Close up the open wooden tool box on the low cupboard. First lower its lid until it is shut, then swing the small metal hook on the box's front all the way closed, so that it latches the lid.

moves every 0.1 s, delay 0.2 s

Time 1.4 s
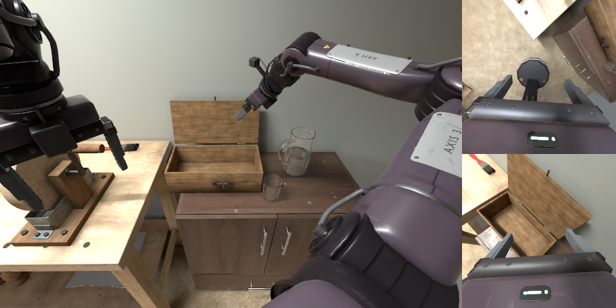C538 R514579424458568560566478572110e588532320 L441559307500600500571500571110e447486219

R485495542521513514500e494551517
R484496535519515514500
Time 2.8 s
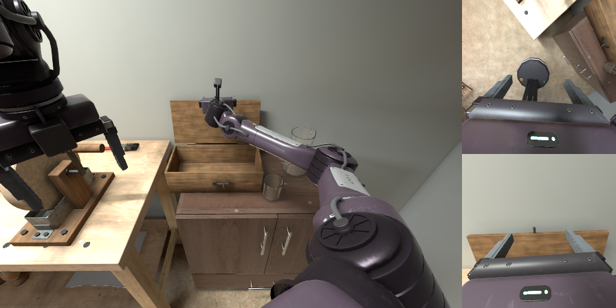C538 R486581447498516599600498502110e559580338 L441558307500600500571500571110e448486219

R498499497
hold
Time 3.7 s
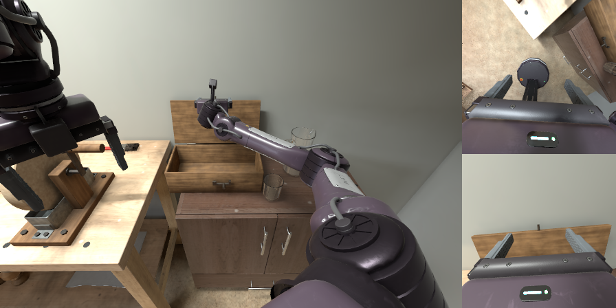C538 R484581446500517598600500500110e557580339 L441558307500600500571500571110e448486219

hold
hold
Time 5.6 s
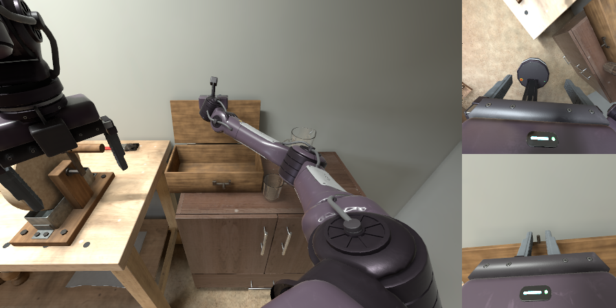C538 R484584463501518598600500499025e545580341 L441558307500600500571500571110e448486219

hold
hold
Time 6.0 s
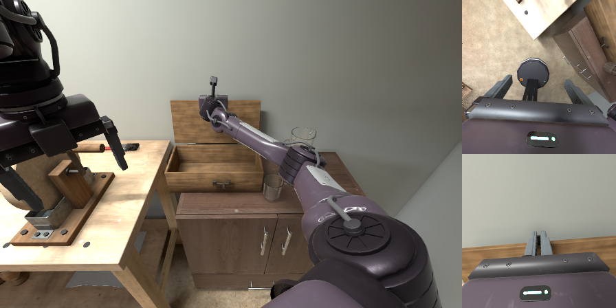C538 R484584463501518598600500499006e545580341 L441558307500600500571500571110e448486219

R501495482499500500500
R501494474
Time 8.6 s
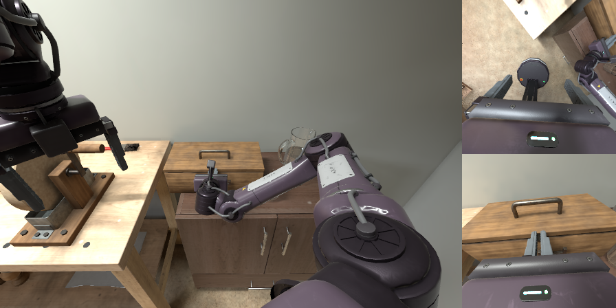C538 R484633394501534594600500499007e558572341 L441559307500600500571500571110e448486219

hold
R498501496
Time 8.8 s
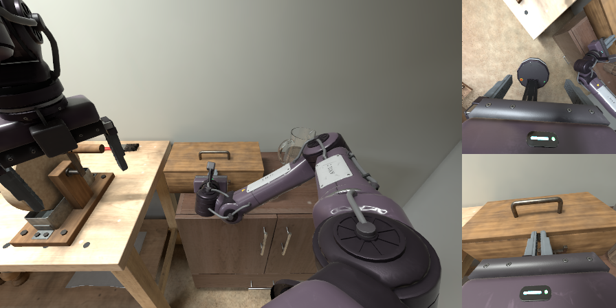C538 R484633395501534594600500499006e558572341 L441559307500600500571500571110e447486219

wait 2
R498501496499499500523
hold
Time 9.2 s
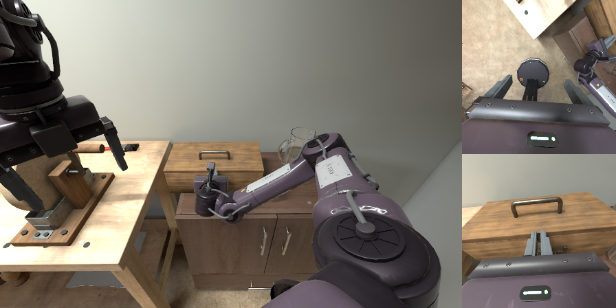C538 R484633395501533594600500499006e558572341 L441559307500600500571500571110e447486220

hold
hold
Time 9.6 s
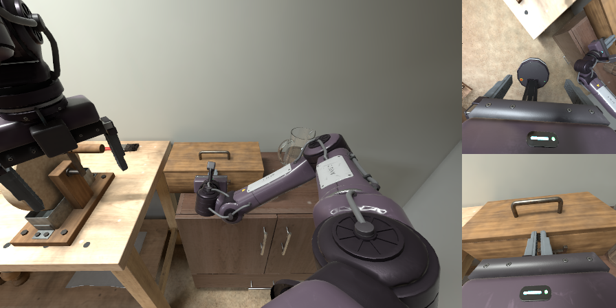C538 R484633395501534594600500499006e558572341 L441559307500600500571500571110e447486220

R501499498
hold
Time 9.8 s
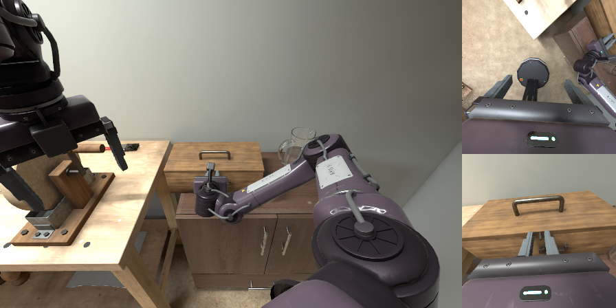C538 R483634394500534594600500500029e559572341 L441559307500600500571500571110e448486220

R502499494 L501499498
R503500488
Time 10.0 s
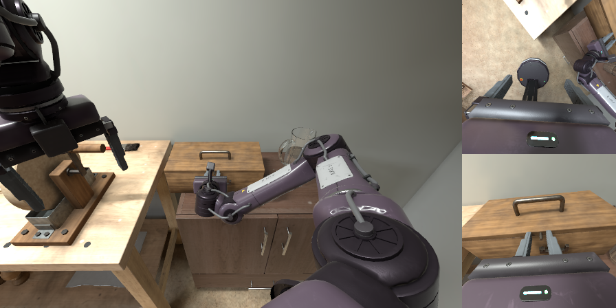C538 R484634394500534594600500500029e559572341 L441559307500600500571500571110e448486220

R508503483
R515508482
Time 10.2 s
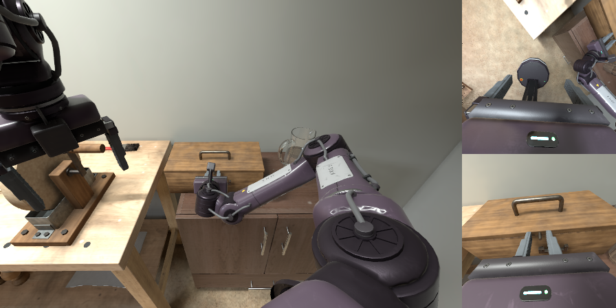C538 R484634393501535594600500499029e558572341 L441559307500600500571500571110e448486220

R520514487
R519521495
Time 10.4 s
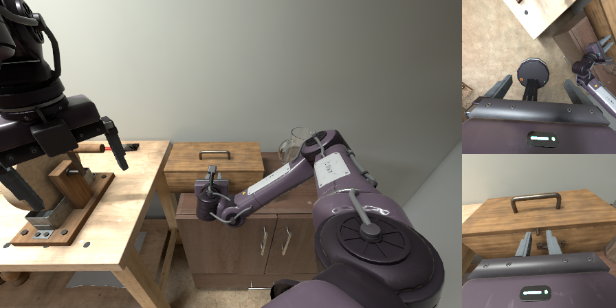C538 R486635390500535594600500500029e557569342 L441559307500600500571500571110e448486219

R514525501
R508524503
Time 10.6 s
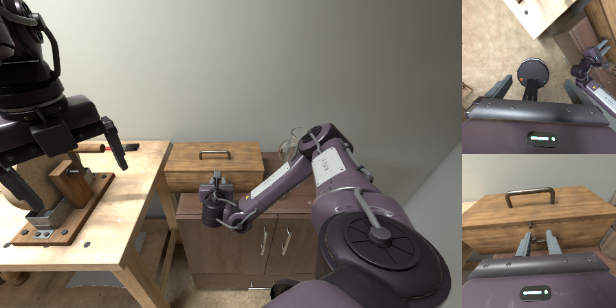C538 R490638388500534594600500500029e555567343 L441559307500600500571500571110e448486220

R503519503e500511498
R501512501
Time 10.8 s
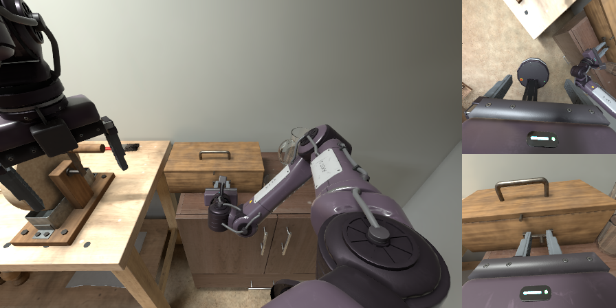C538 R493644388500534594600500500029e555569343 L441559307500600500571500571110e448486220

R500505500
hold
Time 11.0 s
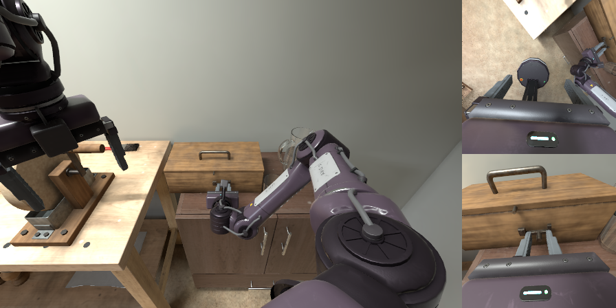C538 R494649389500534594600500500029e554571342 L441559307500600500571500571110e448486219

hold
hold
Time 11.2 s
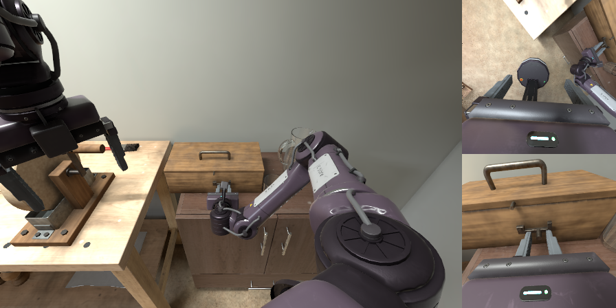C538 R494650390500534594600500500029e554572342 L441559307500600500571500571110e448486219

hold
R500499498500500500480
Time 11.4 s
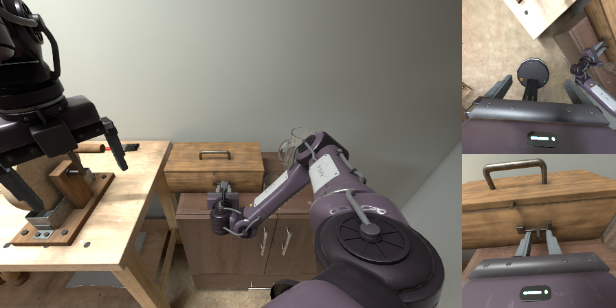C538 R494650390500534594600500500029e555572342 L441559307500600500571500571110e448486220

hold
hold
hold
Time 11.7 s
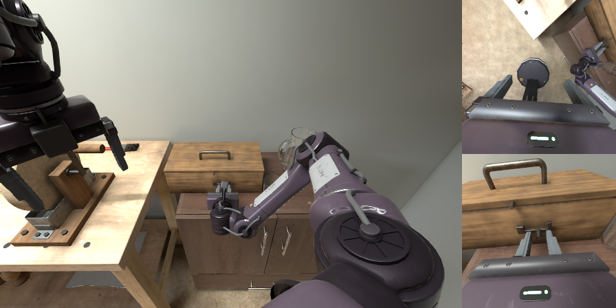C538 R494651390500535594600500500029e555572342 L441559307500600500571500571110e448486220

hold
hold
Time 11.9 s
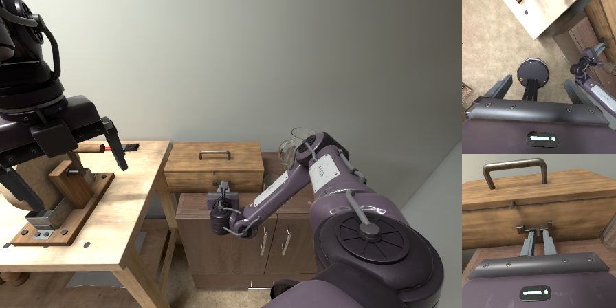C538 R494651390500535594600500500012e555572342 L441559307500600500571500571110e448486220

R501498498
R502495498
R502490498
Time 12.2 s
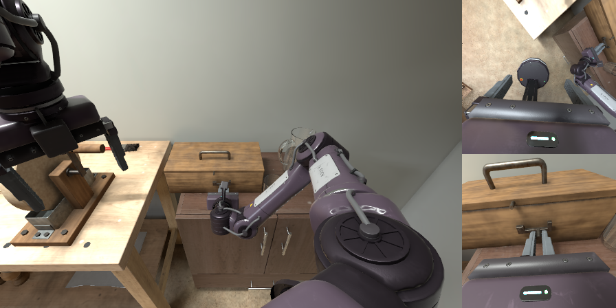C538 R494651390500535594600500500012e555572342 L441559307500600500571500571110e448486220

R501484498
R497481498
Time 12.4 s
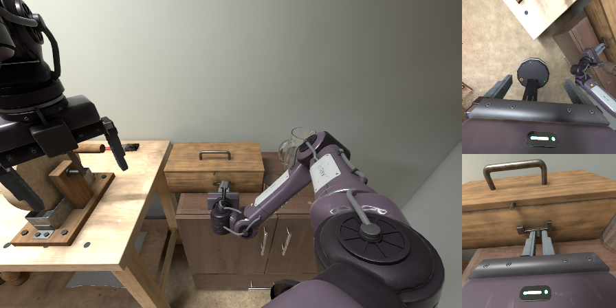C538 R494650390500535594600500500012e555572342 L441559307500600500571500571110e448486219

R492481498
R488483498
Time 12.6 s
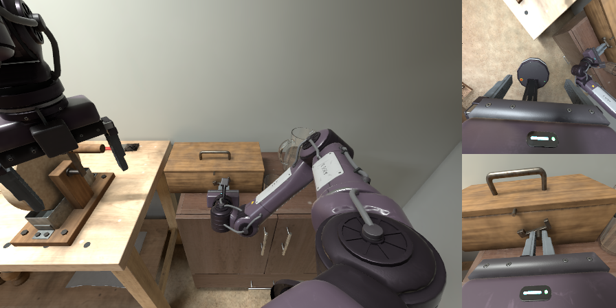C538 R494645390501535594600499499012e557569342 L441559307500600500571500571110e448486219

R484486498
R482491498
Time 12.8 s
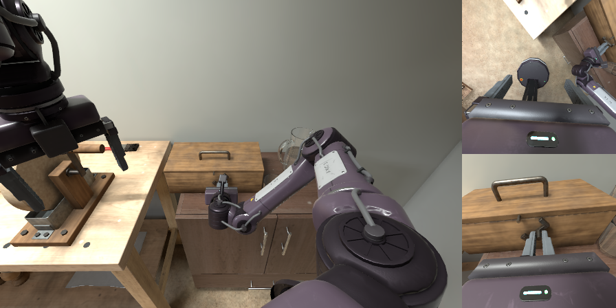C538 R492642390501535594600500499012e557569342 L441559307500600500571500571110e447486219

R484496498501499501497 L499500499
R490500498
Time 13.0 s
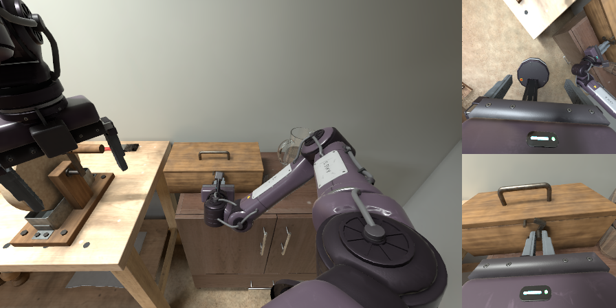C538 R489640390501535594600499499012e556569342 L441559307500600500571500571110e447486220

R494501498500500500503
R497502498499500500497
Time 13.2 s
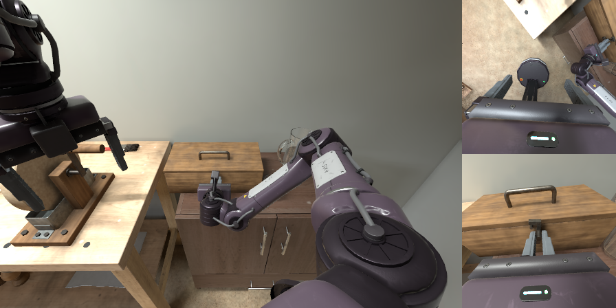C538 R486639391501534594600500499012e555570343 L441559307500600500571500571110e447486220

hold
R498502498
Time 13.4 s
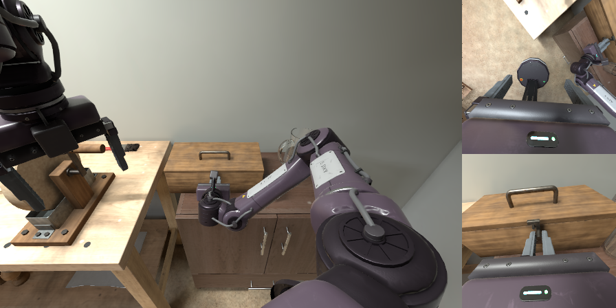C538 R486639391502534594600500498012e555570343 L441559307500600500571500571110e447486220

R498502498500499500500
hold
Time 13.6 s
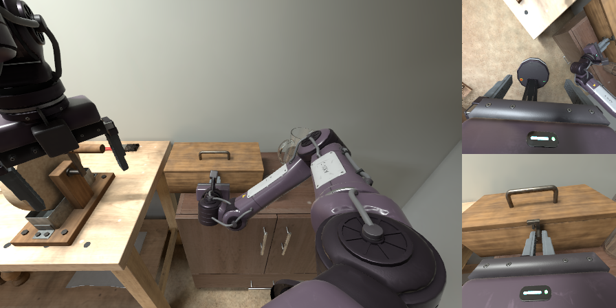C538 R486639391501534594600500498012e555570343 L441559307500600500571500571110e447486220

hold
hold
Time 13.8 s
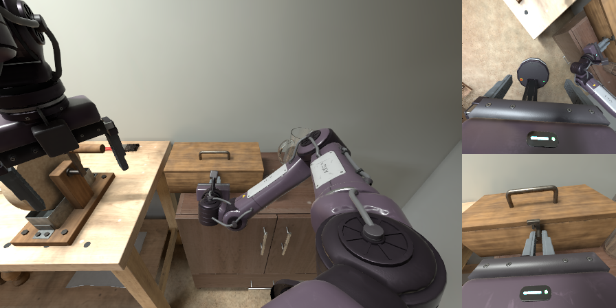C538 R486639391501534594600500499012e554570343 L441559307500600500571500571110e447486220

R498502498499499500540
R498502498499499500540
R498501498500499500540
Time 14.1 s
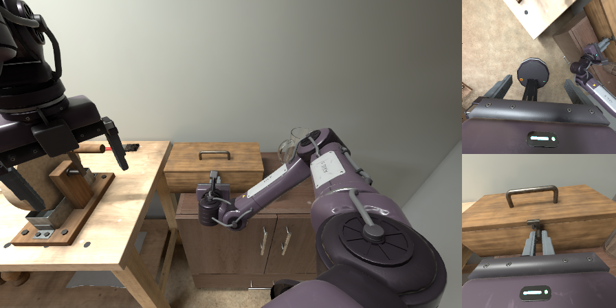C538 R486639391501534594600500499012e555570343 L441559307500600500571500571110e447486220

R498501498500500500540
R499500498500500500531 L499499498
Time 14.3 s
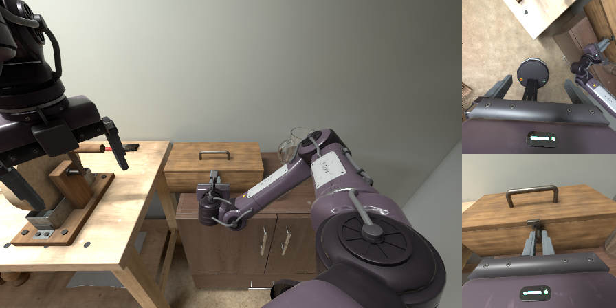C538 R486639390501534594600500499017e555570343 L441559307500600500571500571110e447486220

hold
hold
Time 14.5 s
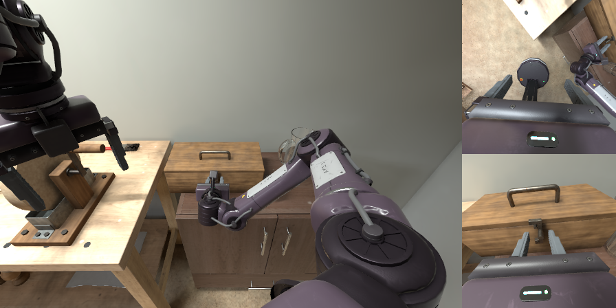C538 R486639390501534594600500499051e555570342 L441559307500600500571500571110e448486219

hold
R501499494
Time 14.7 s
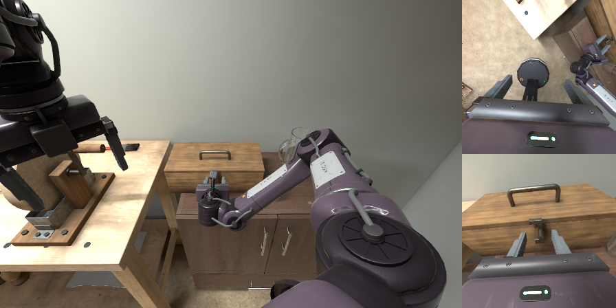C538 R486639390501534594600500499055e555570342 L441559307500600500571500571110e448486220

R500499488
R499497477499500500500
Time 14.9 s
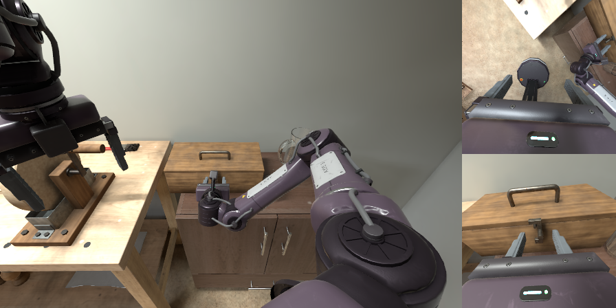C538 R486639390501534594600500499055e555570343 L441559307500600500571500571110e448486220

R501493464498500500500
R502489461497500500500e491481505
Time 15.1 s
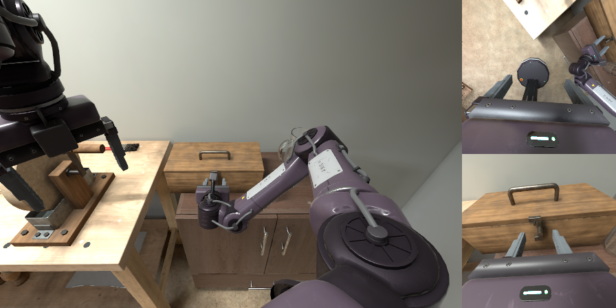C538 R486639387501535594600500499055e553569343 L441559307500600500571500571110e448486219

R503486465496501500500e506489500
R504488472495501500500e514498498
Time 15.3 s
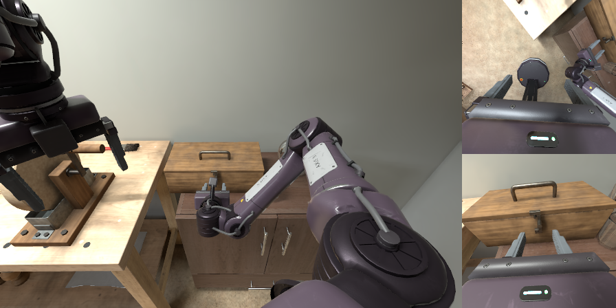C538 R486637379500537593600500500055e549564345 L441559307500600500571500571110e448486219

R503490482496500500500e513501497
R502494491e509503498
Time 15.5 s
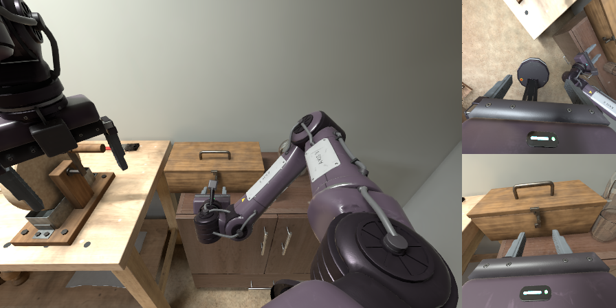C538 R486634371500541591600500499055e552560345 L441559307500600500571500571110e448486220

R500497496e506504498
hold
